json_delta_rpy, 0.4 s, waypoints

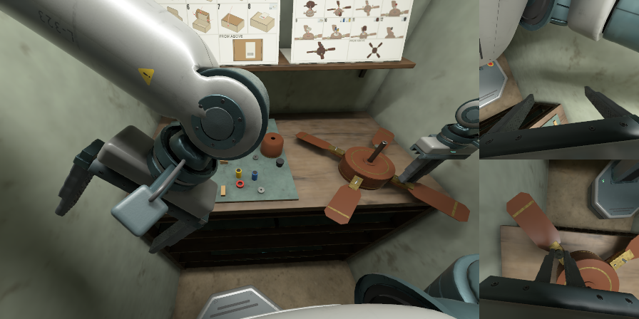R 377 -658 73, -1 0 -100, 20 98 0, 24. L 276 147 290, 2 71 -70, 30 67 68, 128. Base. Camera 132 -19 557, 67 -13 -73, -19 -98 0

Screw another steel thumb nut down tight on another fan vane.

{"right": {"position": {"x": 0.2, "y": 1.0, "z": -0.4}, "rotation": {"roll": 0.0, "pitch": 0.1, "yaw": -51.8}, "grip": 0.00}, "base": {"forward": 0.2, "left": 0.0, "turn_left": 0.0}}
